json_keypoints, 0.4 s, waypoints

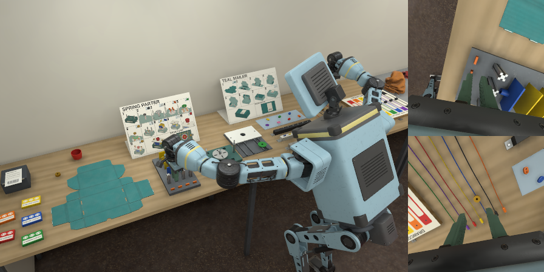R 533 -571 980, 0 0 -100, 48 88 0, 40. L 502 647 887, -1 -1 -100, 100 -10 -1, 15. Base. Camera -563 1241 2002, 66 -48 -58, -59 -80 -1
{"right": {"points": [532.9, -571.2, 1099.5, 518.3, -597.5, 979.6, 546.8, -544.9, 979.5]}, "left": {"points": [503.1, 648.0, 1007.4, 519.6, 645.3, 887.3, 484.7, 648.7, 887.5]}, "base": [0.0, 0.0, 0.000]}

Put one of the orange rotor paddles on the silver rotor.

{"right": {"points": [533.0, -571.3, 1099.6, 518.4, -597.6, 979.6, 546.9, -545.1, 979.5]}, "left": {"points": [502.7, 666.8, 974.1, 519.1, 663.0, 854.0, 484.9, 670.7, 854.3]}}
